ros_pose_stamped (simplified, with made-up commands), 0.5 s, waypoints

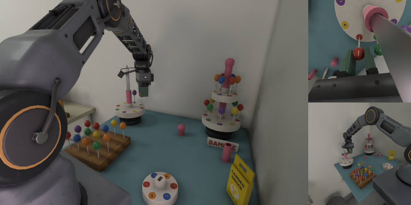R 596 178 154, -2 -1 -100, 66 75 -2, 22. Base. Camera 20 -264 385, 78 52 -36, 55 -84 -1
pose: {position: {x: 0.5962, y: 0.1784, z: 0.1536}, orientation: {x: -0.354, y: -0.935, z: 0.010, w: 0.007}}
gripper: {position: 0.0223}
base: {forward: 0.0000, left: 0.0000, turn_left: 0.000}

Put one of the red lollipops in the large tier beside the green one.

pose: {position: {x: 0.5949, y: 0.1788, z: 0.1408}, orientation: {x: -0.354, y: -0.935, z: 0.011, w: 0.005}}
gripper: {position: 0.0163}
